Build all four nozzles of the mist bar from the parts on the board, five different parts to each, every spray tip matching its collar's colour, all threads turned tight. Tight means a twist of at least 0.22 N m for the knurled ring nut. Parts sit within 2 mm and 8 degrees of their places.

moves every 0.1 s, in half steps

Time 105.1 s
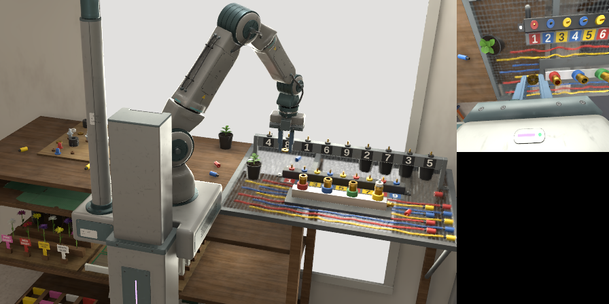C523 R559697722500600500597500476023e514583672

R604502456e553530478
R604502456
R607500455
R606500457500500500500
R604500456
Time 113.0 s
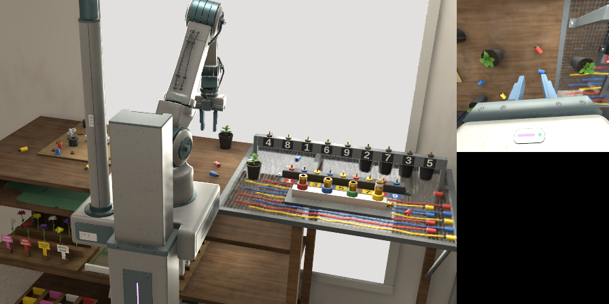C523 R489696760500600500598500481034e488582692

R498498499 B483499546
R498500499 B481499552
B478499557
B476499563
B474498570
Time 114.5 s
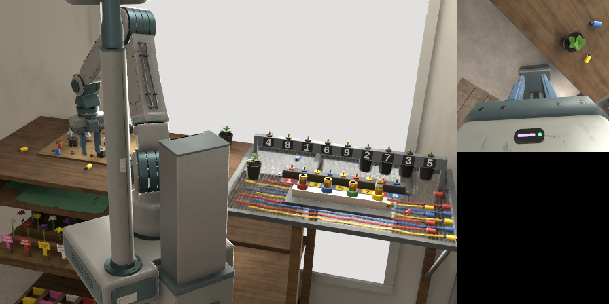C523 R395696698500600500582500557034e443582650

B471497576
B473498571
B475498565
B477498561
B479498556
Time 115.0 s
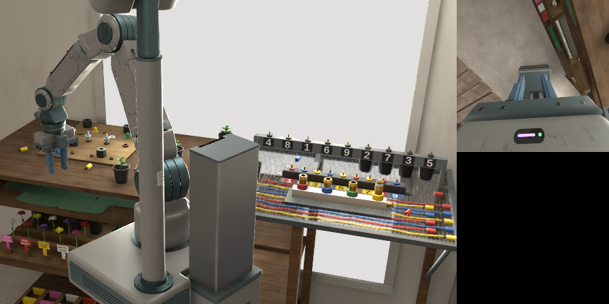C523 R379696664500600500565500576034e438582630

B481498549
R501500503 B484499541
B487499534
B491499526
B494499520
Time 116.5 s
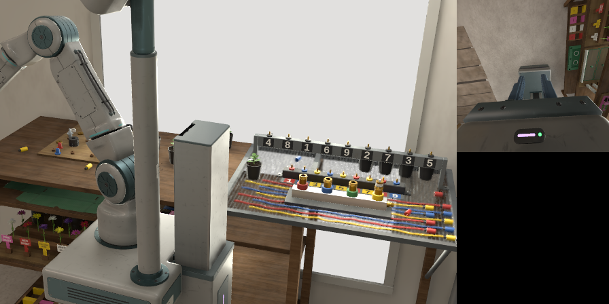C523 R328696626500600500528500596034e396582618

B556505565
B547504554
R502498501 B536503540
B523502523
R503500503 B510502508
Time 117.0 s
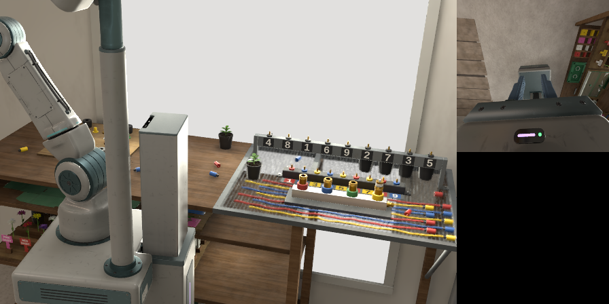C523 R301696607500600500511500599034e369582612

R503500503 B503502495
R503498503 B502502486
B506502479
B509501471
B512501464
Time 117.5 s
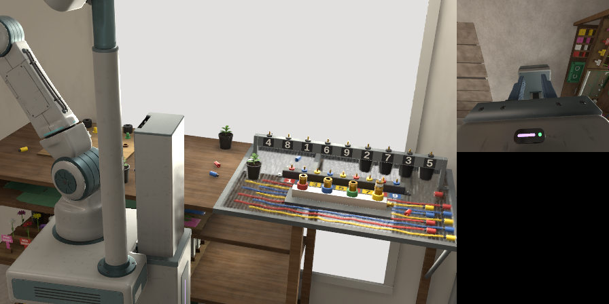C523 R300695614500600500515500599034e368582615

R501500503 B514501456
B516501449
B518501441
B520500433
B522500427
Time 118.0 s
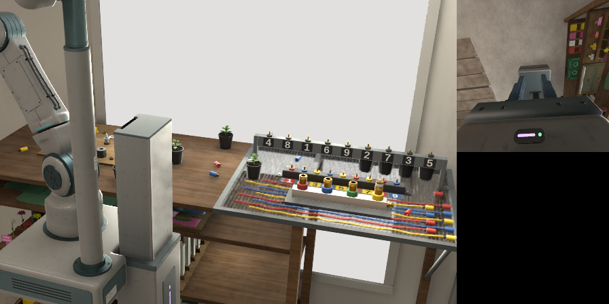C523 R297695638500600500532500595034e364582628

R499500502 B524499420
B525499416
R501500503 B526499411
B527498408
B529498404
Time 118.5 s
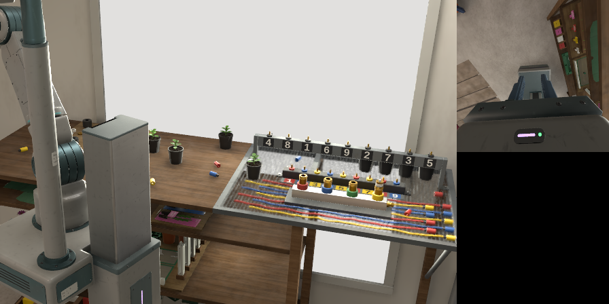C523 R302695676500600500556500583034e364582648

B529498402
B529497402
B529497401
B530497403
B530497407
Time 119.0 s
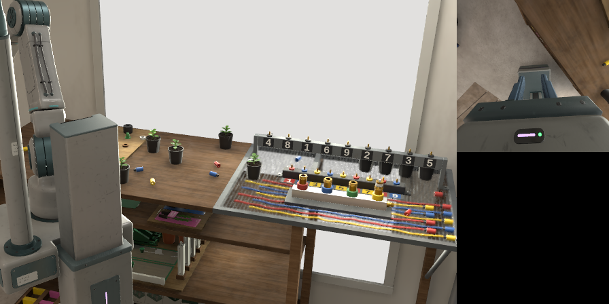C523 R321695717500600500579500561034e371582671

B529497408
B527497411
B526497415
B525497421
B524497427
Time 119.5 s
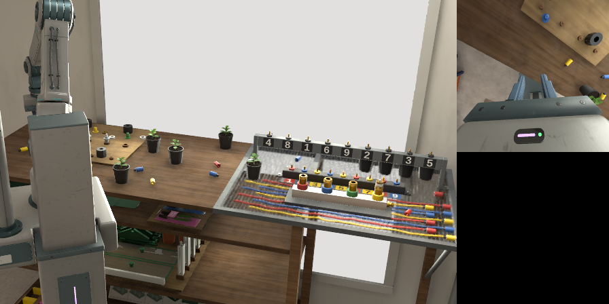C523 R347695746500600500593500537034e383582689

B522497433
B520498440
R498500499 B518498447
B516498455
B514498461
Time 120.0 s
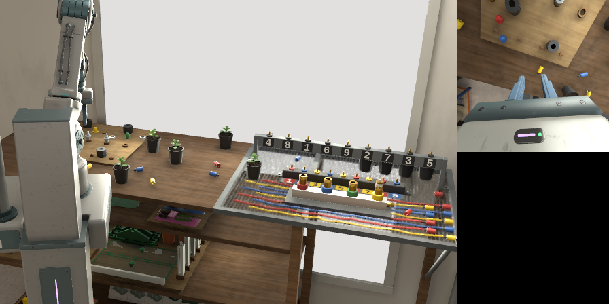C523 R375696765500600500599500513034e395582700

B511498469
B508498476
B505499484
R496498499 B503499491
hold
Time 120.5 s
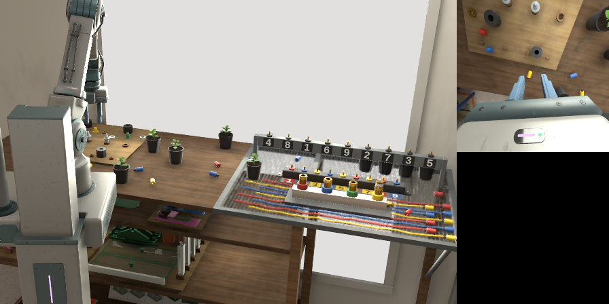C523 R385695770500600500600500505034e400582703

R498500499
hold
hold
hold
B501500496
B505500485
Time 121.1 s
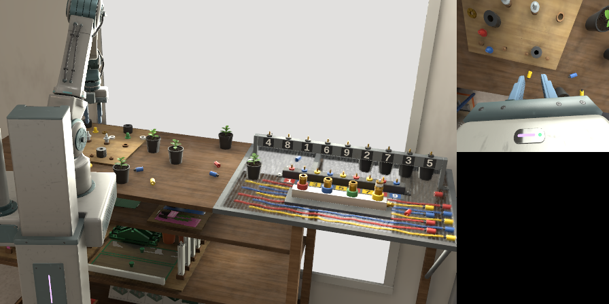C523 R386695770500600500600500505034e400582704

B512500466
B518499449
R505502504 B521499439
B522499437
B521499441
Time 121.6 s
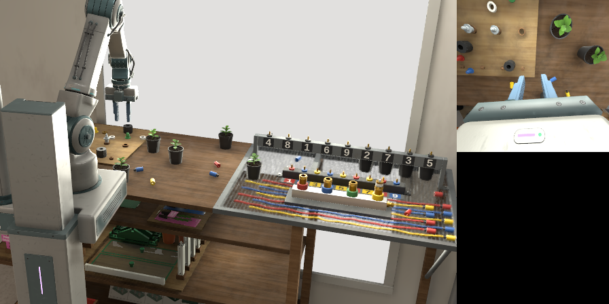C523 R414696778500600500599500484034e413582710

B519499448
B514500461
R499498497 B508500477
R497498497
R496498499
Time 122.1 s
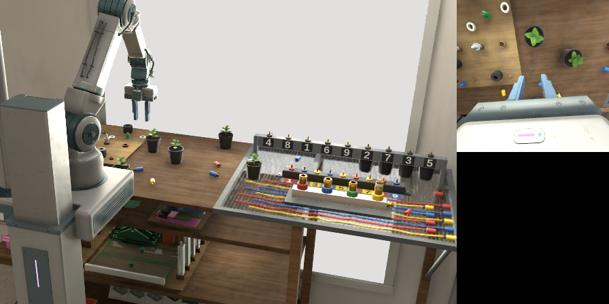C523 R427695780500600500597500475034e422582713

hold
hold
hold
R481500510500500500488 B500500500
R458502520
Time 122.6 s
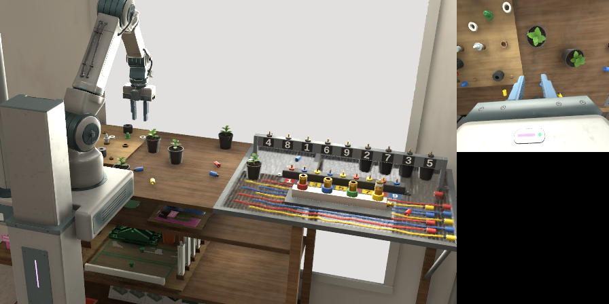C523 R426695781500600500597500475034e421582713

R429504535
R409504547
R398504553
R397504553
R397504553
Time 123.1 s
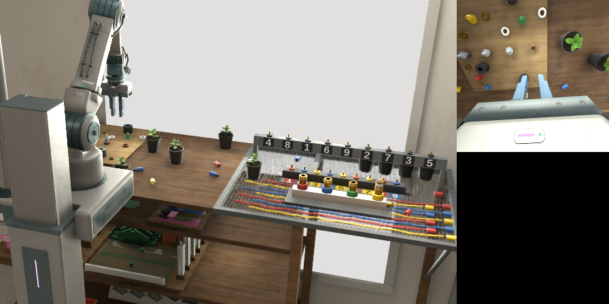C523 R400697794500600500597500475022e412586723

R397504553
R395504552
R395506552
R397508553
R397510553e453546546
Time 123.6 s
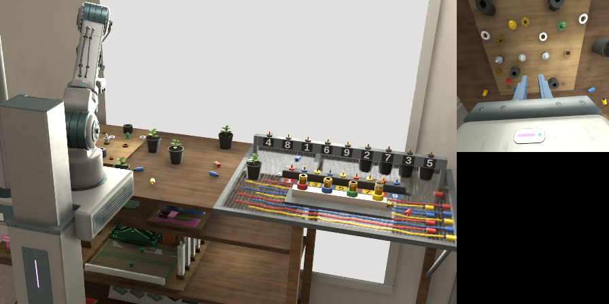C523 R373698808500600499597500475022e399595735

R399520552e450554547
R402534549e446562548
R415556543503500499500e448568547
R432572534
R460570521
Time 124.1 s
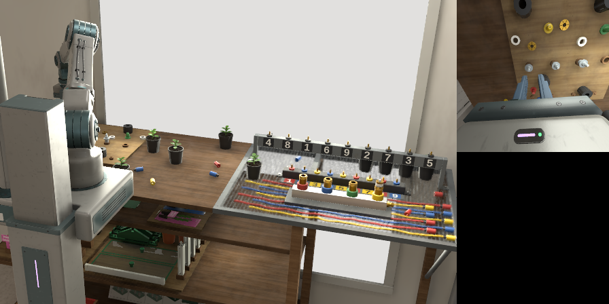C523 R351711818500600500597500475022e386612747

R481554510
R497530501
hold
hold
R500498500
R500502500
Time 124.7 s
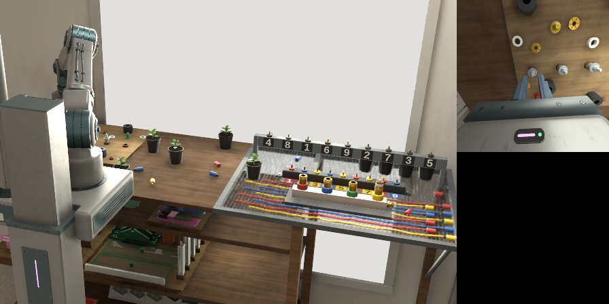C523 R350716819500600500597500475022e384617750

R500516500
R499532497
R499536497
R500528500
R500516500
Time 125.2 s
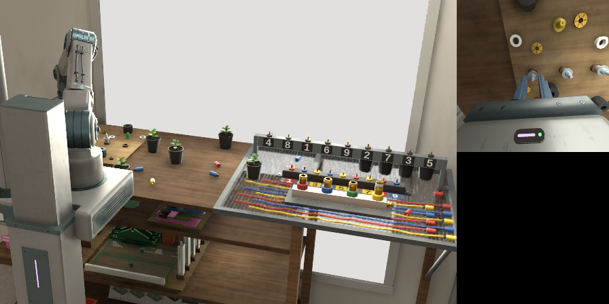C523 R350723819500600500597500475022e383620751

R500506500
hold
hold
R502500501500500500478
hold
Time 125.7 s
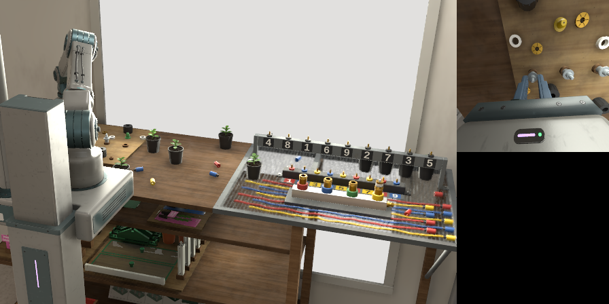C523 R350724819500600500597500475007e383620752

R500500500
hold
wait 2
R500484500
R500466500
R503438499
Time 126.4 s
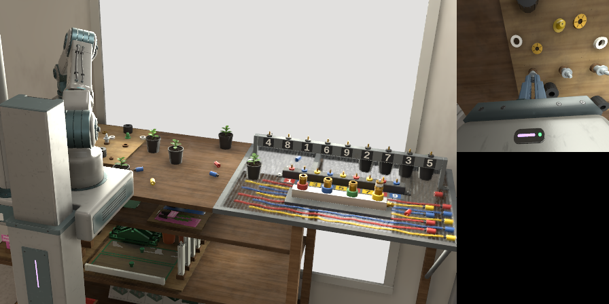C523 R350722819500600500597500475006e383619751

R506416496
R518398492
R534396485
R556408472
R574426462
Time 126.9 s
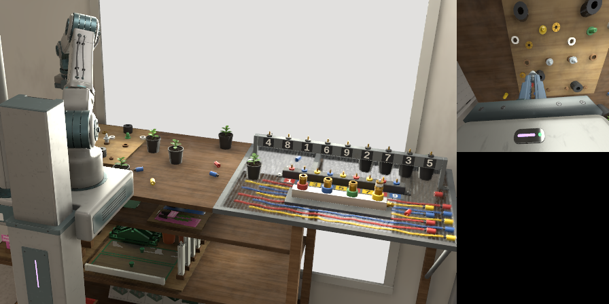C523 R356697816500600501597500475006e389603742

R590450455
R598472450
R603488447e558456454
R603496447
R605498448
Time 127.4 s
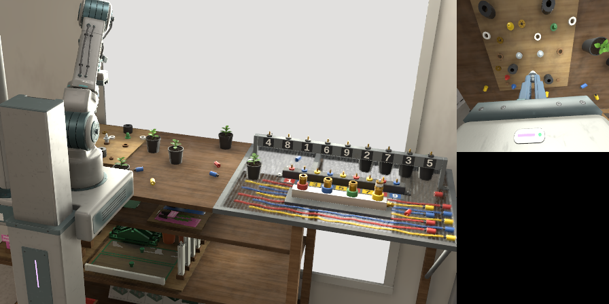C523 R382689803500600501597500475006e403589728

R603498447497500501500
R603498447
R603500447
R604500445
R604500445
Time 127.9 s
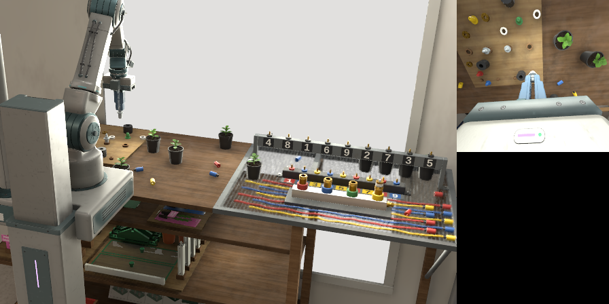C523 R409689789500600500597500475006e414582716

R603500447
R603500447
R603498447
R603498447500498500500
R605500448
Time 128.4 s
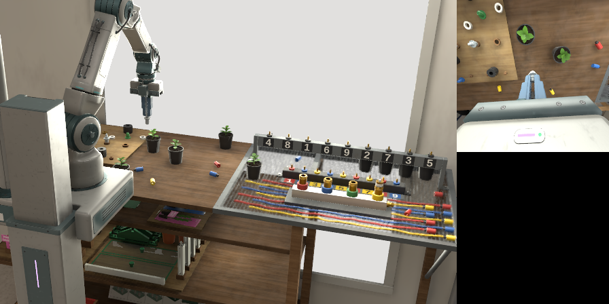C523 R436689775500600500597500475006e422579706

R603502447
R603500447
R603498447e539502472
R604500445
R604500445
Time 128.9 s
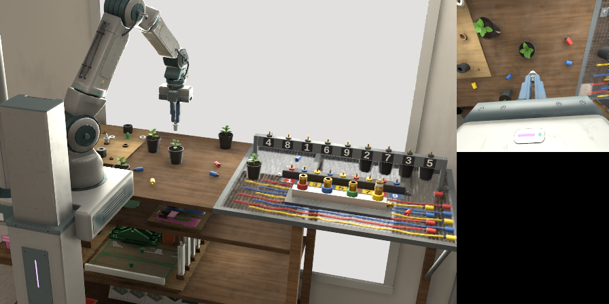C523 R464689761500600500597500476006e431579699

R603500447
R603500449
R603502447
R603500447
R603500447
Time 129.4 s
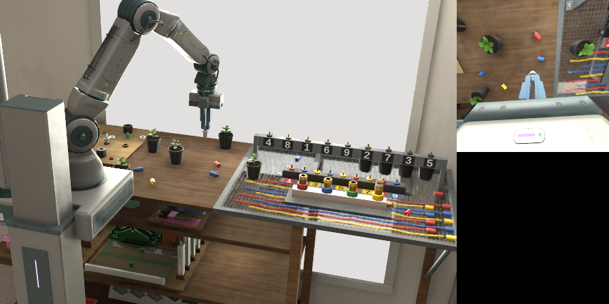C523 R491689748500600500597500476006e442582694

R604500445
R603500447
R603500447498500499500
R603502447
R603502447e558540477
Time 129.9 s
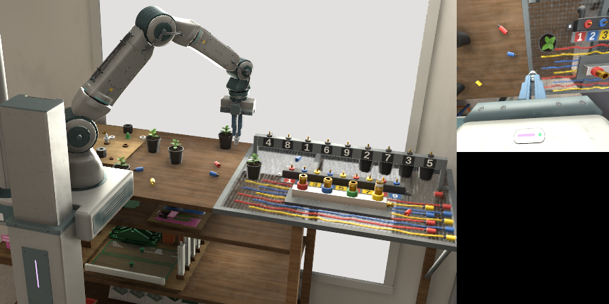C523 R518689734500600500597500476006e455590690

R603500447
R603500447
R603500447
R603502447
R603502447
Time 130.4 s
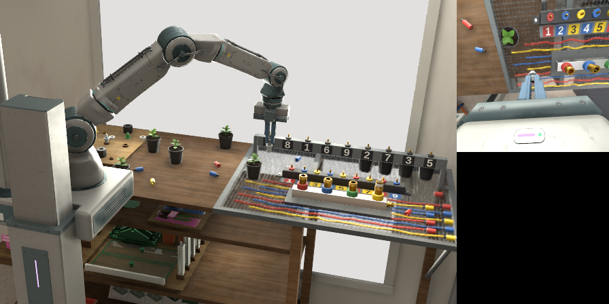C523 R546689720500600500597500476006e470604685

R601502448
R592506454
R585510457
R568518466
R545530477
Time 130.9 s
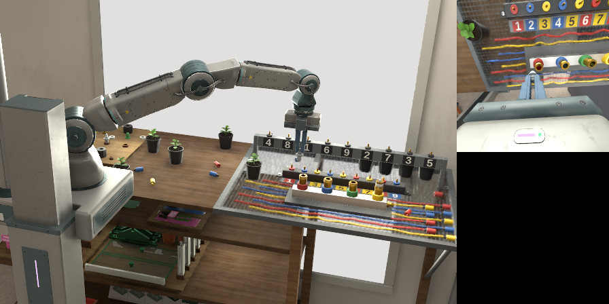C523 R569692709500600500597500476006e485629684

R524528488
R508514497
R502502501
hold
hold
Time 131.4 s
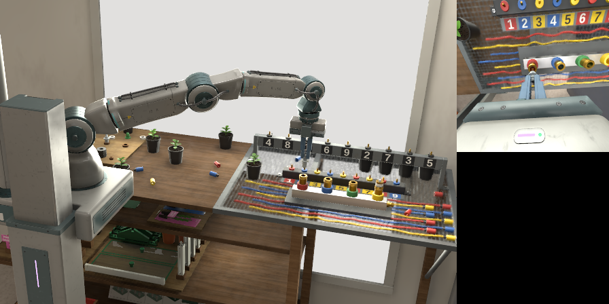C523 R572695707500600500597500476006e487636685

R500516500
R499530502
R497540501
R500538500
R498534499
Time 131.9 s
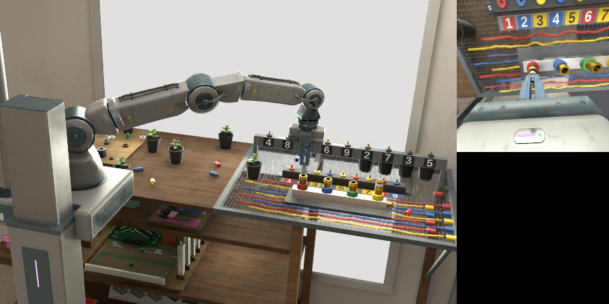C523 R572703707500600500597500476006e487637685

R500530500
R500526500
R500522500
R500514500
hold
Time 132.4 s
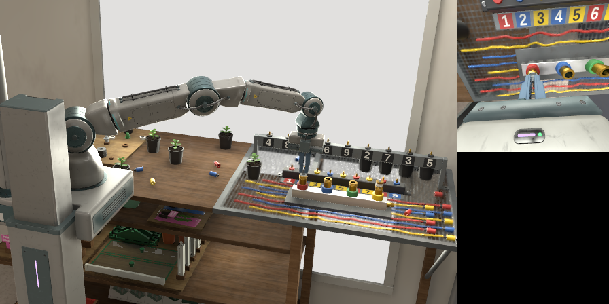C523 R572708707500600500597500476006e488639684

hold
R500500500
hold
hold
hold
R500500500500500500516
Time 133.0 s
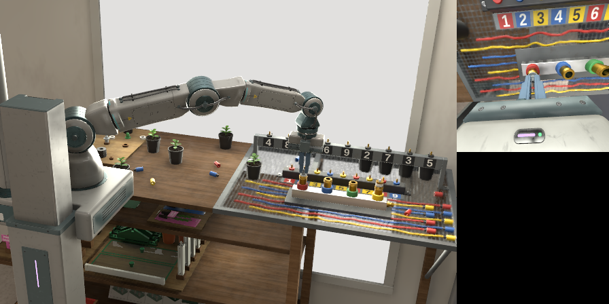C523 R572708707500600500597500476006e488639684

hold
hold
hold
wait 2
R499482502
R493462506
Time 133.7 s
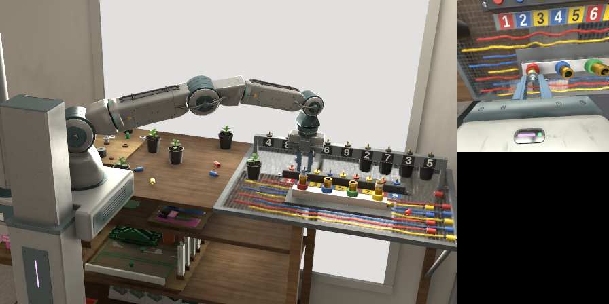C523 R572706707500600500597500476022e488639684

R466450521
R434452539
R411468554
R401486559500500500512
R399498558
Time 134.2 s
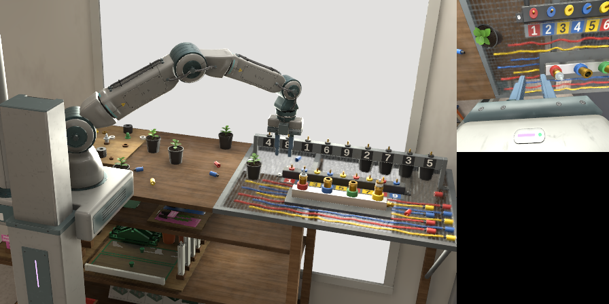C523 R552698719501600500597499476034e477614686

R399498558
R400500560
R400500560
R400500560
R398498560
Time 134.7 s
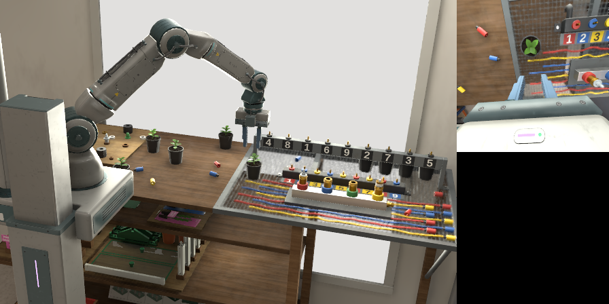C523 R529698733501600500597499476034e463598692

R400500560
R401500559
R401500559
R400498560
R400498560
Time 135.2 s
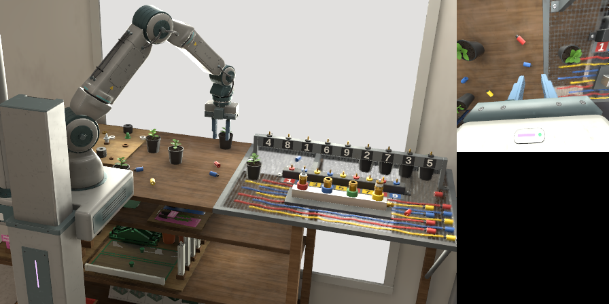C523 R500698750501600500597499476034e450590699

R400500560e462482520
R401500559e464486521
R401500559
R401500559
R400500560
